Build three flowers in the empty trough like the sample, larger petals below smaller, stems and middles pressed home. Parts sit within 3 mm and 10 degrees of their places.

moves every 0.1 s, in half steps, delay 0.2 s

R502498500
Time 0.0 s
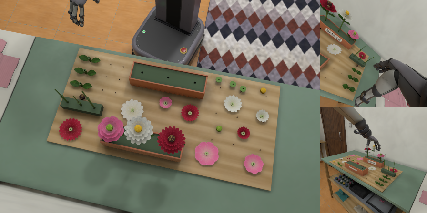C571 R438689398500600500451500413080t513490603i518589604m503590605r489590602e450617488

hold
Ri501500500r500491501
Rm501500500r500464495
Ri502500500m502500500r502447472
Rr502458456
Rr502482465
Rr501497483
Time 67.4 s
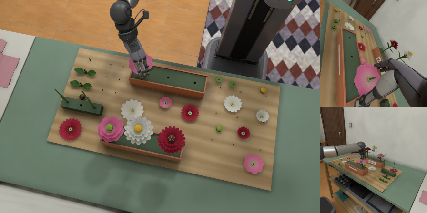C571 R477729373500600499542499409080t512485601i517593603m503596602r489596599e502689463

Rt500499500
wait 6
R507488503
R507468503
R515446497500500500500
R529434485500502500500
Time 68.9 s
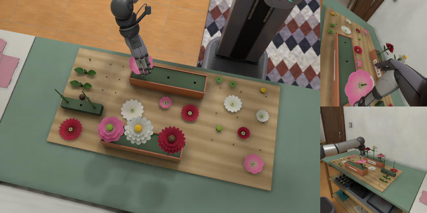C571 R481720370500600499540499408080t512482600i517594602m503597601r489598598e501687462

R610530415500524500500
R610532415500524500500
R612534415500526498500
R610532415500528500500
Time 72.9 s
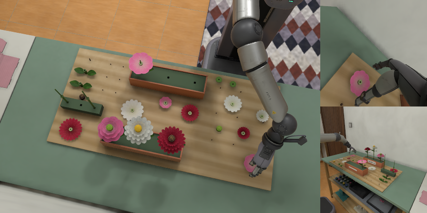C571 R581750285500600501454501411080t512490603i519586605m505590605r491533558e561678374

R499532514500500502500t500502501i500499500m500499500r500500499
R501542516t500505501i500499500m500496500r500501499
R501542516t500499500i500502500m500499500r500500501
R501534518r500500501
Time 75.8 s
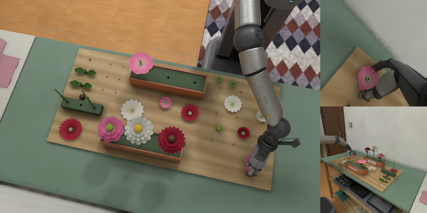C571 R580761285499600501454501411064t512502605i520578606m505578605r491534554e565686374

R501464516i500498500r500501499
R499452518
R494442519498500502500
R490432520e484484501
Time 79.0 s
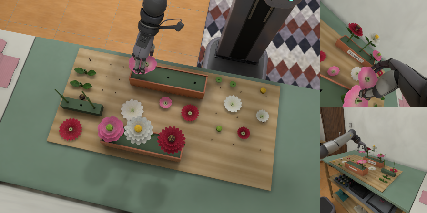C571 R482708364500600498453498412060t512504605i520576606m505576605r491535550e501688461

R478512530
R489514516
R497510507
R502508502
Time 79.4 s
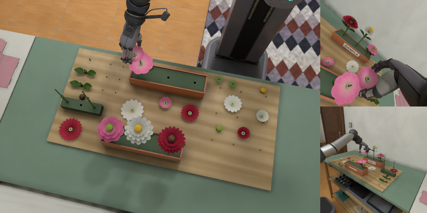C571 R473707371500600498453499412059t512504605i520576606m505576605r491535550e503693464

hold
hold
hold
hold
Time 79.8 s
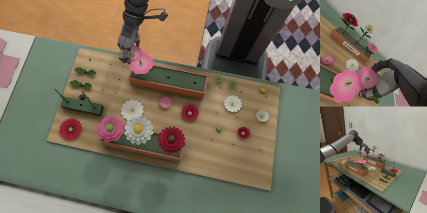C571 R472709372500600499453499412059t512504605i520576606m505576605r491535550e503694464

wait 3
R506500501t501503500i499499500
R508500501
hold
Ri500498500
Rt500502500
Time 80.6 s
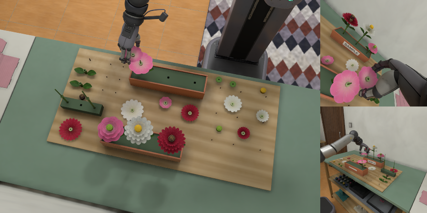C571 R472709372500600499453499412059t513504605i519576606m505576605r491535550e503694464

Rm500498500
Rt499503500
hold
hold
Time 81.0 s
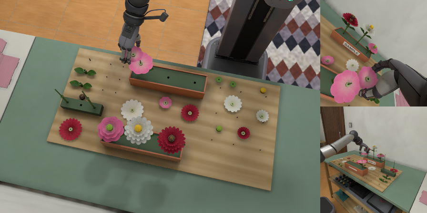C571 R472709372500600499453499412059t513504605i519576606m505576605r491535550e503694464

hold
hold
R517512505
R529526510
R535546511
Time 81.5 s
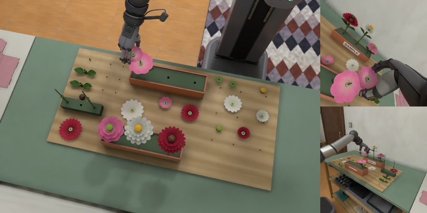C571 R472709372500600499453499412058t512504605i519575606m505575605r491535550e503694464

R531556510
R521550508
R513536507
R509520504
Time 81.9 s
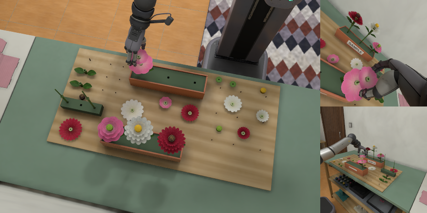C571 R477717373500600499453499412058t512504605i519575606m505575605r491535550e505697467

R508510501
R506506503
R503504505
R501502504
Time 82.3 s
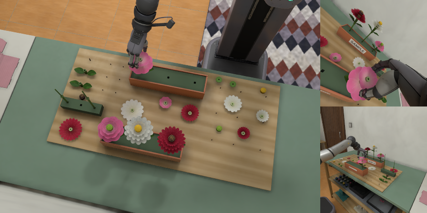C571 R478720373500600499453499412058t512505605i519575606m505575605r491535550e506699468

R502500502
R504500501t501503500i500498500
R506502501
R506502503
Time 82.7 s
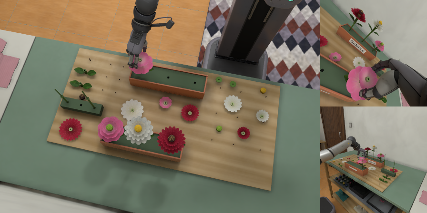C571 R477721373500600499453499412058t512505605i519575605m505575605r491535550e506699469

R503502505t500503500i500498500m500498500
hold
R502502500
R506504501
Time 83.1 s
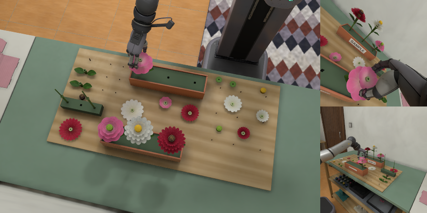C571 R477721373500600499453499412057t513505605i519575605m505575605r491535550e506699469

hold
R507504503t500504500
Ri501498500
Rt500504500
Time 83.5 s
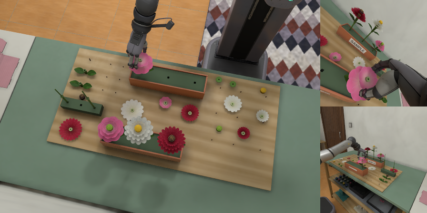C571 R477721373500600499453499412057t513505605i519575605m505574605r491535550e506699469

hold
Ri500498500
hold
R506504503
R506510503
R506518503
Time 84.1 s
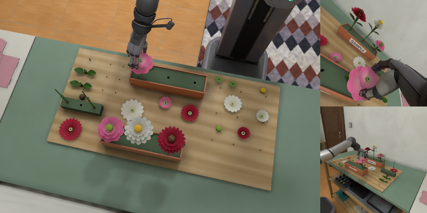C571 R477722373500600499453499412056t512505605i520574605m505574605r491535550e506699469

R505522505
R504520503
R504514503
hold
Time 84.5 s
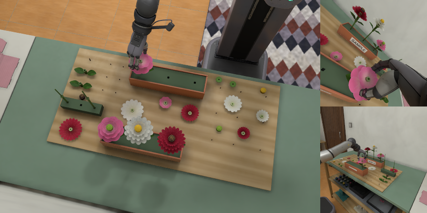C571 R477724373500600499453499412056t512505605i520574605m505574605r491535550e506699469

hold
hold
hold
R506500503t500501500i500499500m500499500
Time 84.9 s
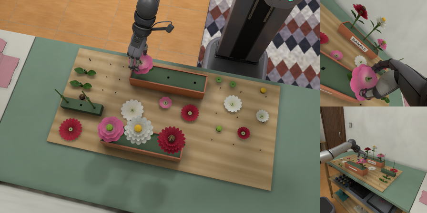C571 R477726373500600499453499412056t512505605i520574605m505574605r491535550e507699470

Rt500499500i500501500m500501500
Rt500498500i500502500m500503500
Rt500496500i500504500m500504500
Rt500495500i500505500m500505500
Rt500489499i500508500m500510500r500500502
Ri500508500r500499504
